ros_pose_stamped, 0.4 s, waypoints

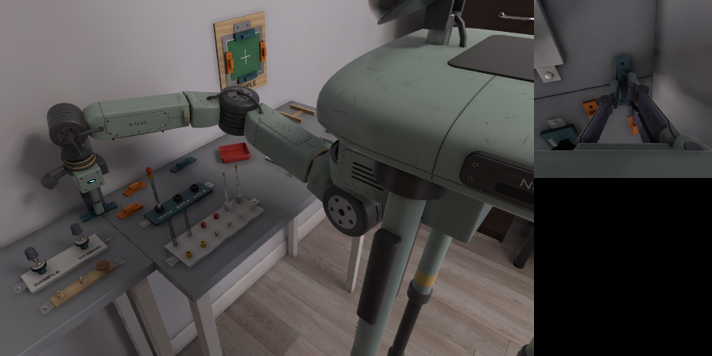R 768 320 29, 22 -2 -98, 97 -7 22, 11. Base. Camera -14 483 567, 58 -57 -58, -71 -70 -3
pose: {position: {x: 0.7676, y: 0.3204, z: 0.0286}, orientation: {x: 0.729, y: 0.676, z: 0.074, w: 0.080}}
gripper: {position: 0.0115}
base: {forward: 0.0000, left: 0.0000, turn_left: 0.000}

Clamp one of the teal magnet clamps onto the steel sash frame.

pose: {position: {x: 0.7675, y: 0.3184, z: 0.0427}, orientation: {x: 0.729, y: 0.676, z: 0.074, w: 0.080}}
gripper: {position: 0.0000}
base: {forward: -0.0001, left: -0.0001, turn_left: 0.000}
